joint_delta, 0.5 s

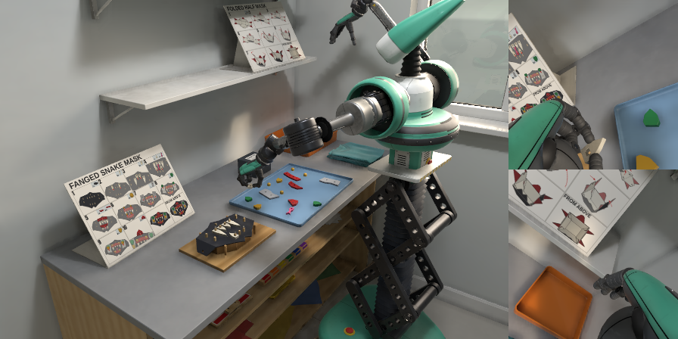R joints 106 53 -53 80 -104 104 -164, 509 -334 570, 0 0 -100, 99 10 0, 96, tips 15 -12 123, 21 106 124, 4 106 125, -13 107 122, -28 104 102. L joints 63 85 -88 120 33 -58 85, 422 377 104, 0 0 -100, -89 -46 0, 6, tips 18 -32 107, 18 -60 108, 7 -45 63, -10 -42 56, -22 -42 51. Torso joints 351. Base. Camera -637 1414 827, 65 -65 -40, -71 -70 -2

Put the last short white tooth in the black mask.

L483566505531509403650494t501490495i502511494m500500501r500501501l501501501 B500500500
